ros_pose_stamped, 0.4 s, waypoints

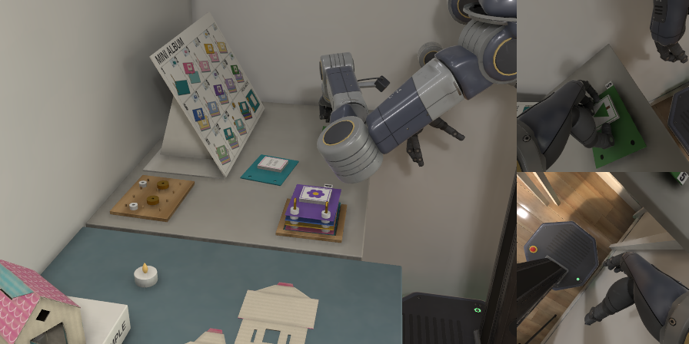R 103 -169 761, -65 4 -76, 76 7 -64, 96, tips 15 -12 123, 21 106 124, 4 106 125, -13 107 122, -28 104 102. L 354 -95 809, 0 0 -100, -5 100 0, 28, tips 16 -18 107, 16 -77 108, 6 -44 65, -9 -41 57, -21 -40 52. Base. Camera 273 1249 1401, 19 -87 -46, -98 -21 0
right_pose: {position: {x: 0.1026, y: -0.1694, z: 0.7613}, orientation: {x: -0.644, y: -0.682, z: 0.220, w: 0.267}}
right_gripper: {position: 0.0960}
right_thumb: {thumb_x: 0.0149, thumb_y: -0.0120, thumb_z: 0.1231}
right_index: {index_x: 0.0211, index_y: 0.1057, index_z: 0.1242}
right_middle: {middle_x: 0.0039, middle_y: 0.1063, middle_z: 0.1253}
right_ring: {ring_x: -0.0125, ring_y: 0.1067, ring_z: 0.1216}
right_little: {little_x: -0.0282, little_y: 0.1044, little_z: 0.1022}
left_pose: {position: {x: 0.3538, y: -0.0948, z: 0.8092}, orientation: {x: 0.026, y: -1.000, z: 0.001, w: 0.000}}
left_gripper: {position: 0.0279}
left_thumb: {thumb_x: 0.0159, thumb_y: -0.0178, thumb_z: 0.1069}
left_index: {index_x: 0.0159, index_y: -0.0775, index_z: 0.1077}
left_middle: {middle_x: 0.0065, middle_y: -0.0439, middle_z: 0.0646}
left_ring: {ring_x: -0.0095, ring_y: -0.0408, ring_z: 0.0573}
left_little: {little_x: -0.0213, little_y: -0.0404, little_z: 0.0522}
base: {forward: 0.0000, left: 0.0000, turn_left: 0.000}

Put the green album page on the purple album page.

right_pose: {position: {x: 0.1022, y: -0.1690, z: 0.7610}, orientation: {x: -0.646, y: -0.683, z: 0.219, w: 0.263}}
left_pose: {position: {x: 0.3559, y: -0.0494, z: 0.8594}, orientation: {x: 0.026, y: -1.000, z: 0.001, w: 0.000}}
left_gripper: {position: 0.0129}
left_thumb: {thumb_x: 0.0160, thumb_y: -0.0247, thumb_z: 0.1049}
left_index: {index_x: 0.0169, index_y: -0.0687, index_z: 0.1056}
left_middle: {middle_x: 0.0065, middle_y: -0.0449, middle_z: 0.0626}
left_ring: {ring_x: -0.0095, ring_y: -0.0411, ring_z: 0.0566}
left_little: {little_x: -0.0210, little_y: -0.0405, little_z: 0.0520}
base: {forward: -0.0004, left: 0.0000, turn_left: 0.000}
